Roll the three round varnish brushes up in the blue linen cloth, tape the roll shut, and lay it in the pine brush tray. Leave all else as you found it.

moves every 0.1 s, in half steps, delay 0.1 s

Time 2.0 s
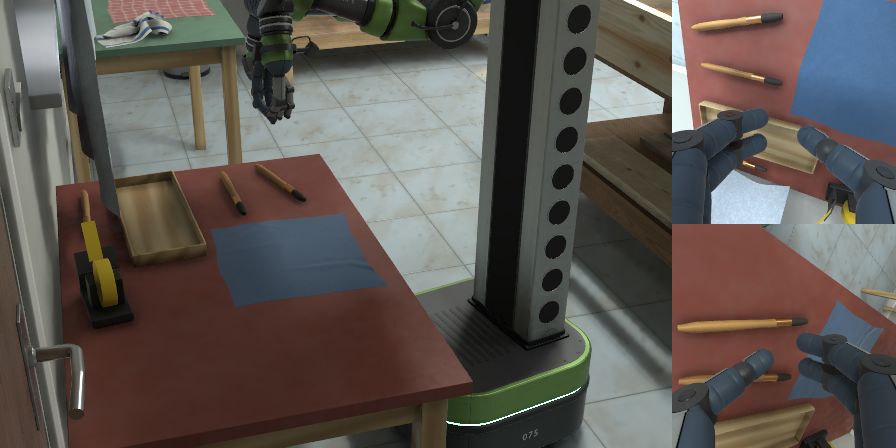C527 R469684738529586459573452451015t500485643i512517645m488517645e537635802 L466657678487598518526521406014t500514642i512483644m488483644e550624700

R587442600512418538500t500494503i500503502m500503502 L528472568489574483500t500510504i500494503m500494503
R581434604516422538500t500496501 L528474568489574490500
R573426603518426538500 L527474565489576496500
R565420602520428539500 L527474565487576500500
R557414600522434540500i500501500m500501500 L527476561488574504500i500499500m500499500
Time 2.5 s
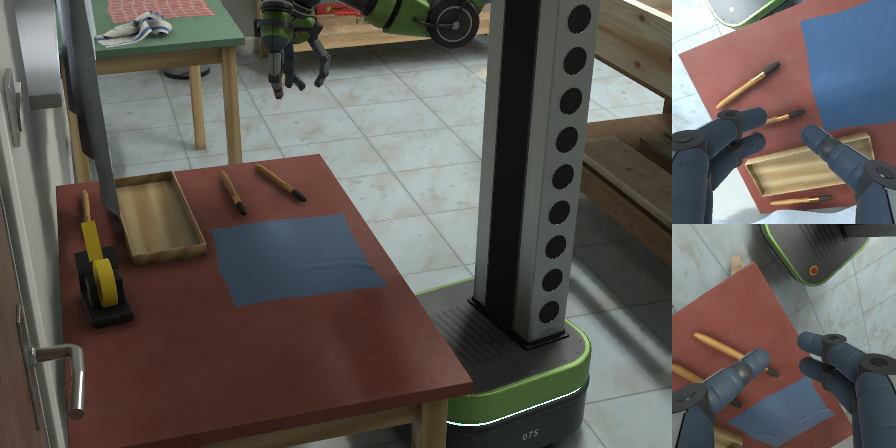C527 R485671760520596482598479496023t500479645i512519647m488519647e560634819 L472652691503599511475512404029t500524645i512478647m488478647e555627707

R549410594524440539500 L526478558490568505500
R539420580520450533500 L523482547492556505500
R527438559516464525500 L517486534494542504500
R517460536510478514500 L511490521497526503500
hold
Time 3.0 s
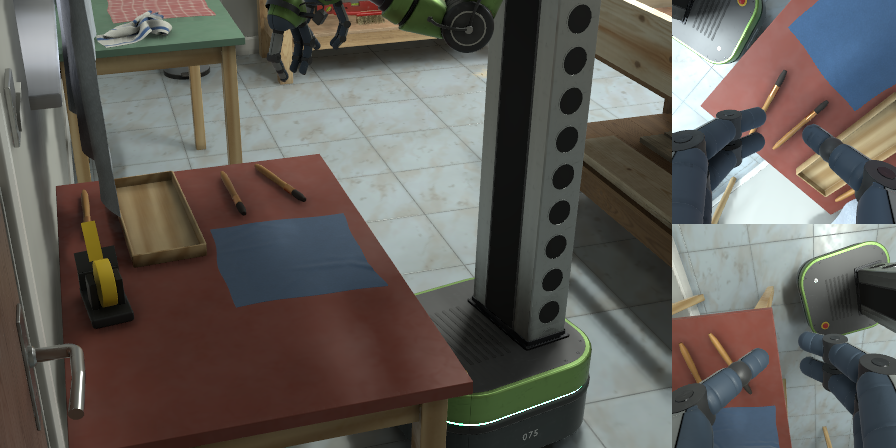C527 R492656775501600499596500528024t500479645i512520647m488520647e574628830 L476649700503600504441505419030t500524645i512477647m488477647e562630710

R504492506503496503500
hold
hold
R502498501500500500500
hold
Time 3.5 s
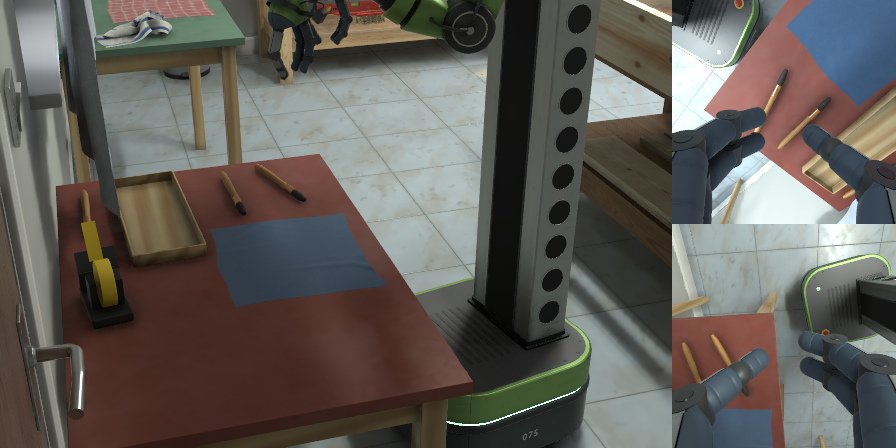C527 R493655776500600500596500530024t500479645i512520647m488520647e575627831 L476648701503600504439505421030t500524645i512477647m488477647e562630710

hold
hold
R503500499
R504500499
L504498499
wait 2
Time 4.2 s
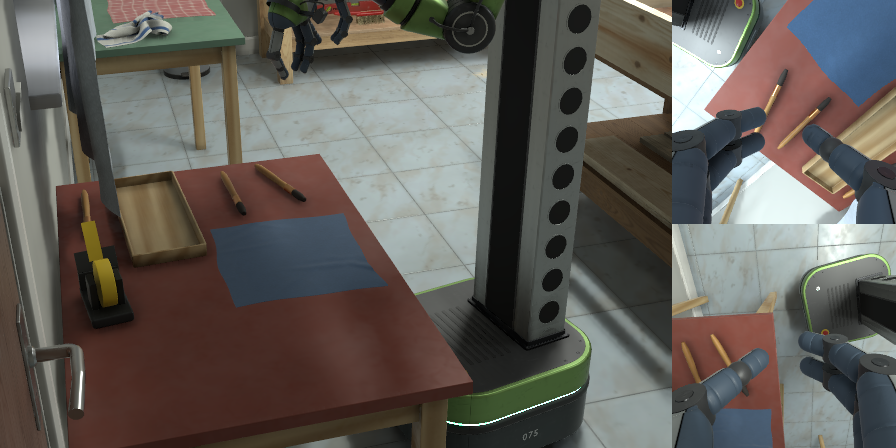C527 R493655776500600500596500529024t500479645i512520647m488520647e575628831 L476648701503600504439505421030t500524645i512477647m488477647e563630710

hold
hold
B501503496
B504511487
B509522474
